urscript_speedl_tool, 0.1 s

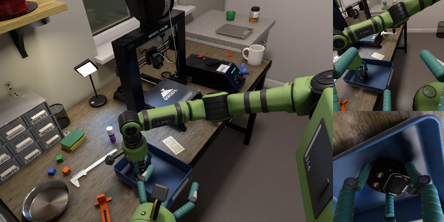R -150 725 521, 0 100 0, -87 0 49, 63. L -24 466 289, 30 24 92, 93 -30 -22, 102. Camera 1511, -5 65 75, 100 7 0

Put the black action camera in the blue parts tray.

speedl(in_tool([0.000, 0.000, 0.000, 0.00, 0.00, 0.00]), a=5) # right
rq_move(69) # right
speedl(in_tool([0.000, 0.000, 0.000, 0.00, 0.00, 0.00]), a=5) # left
rq_move(0) # left
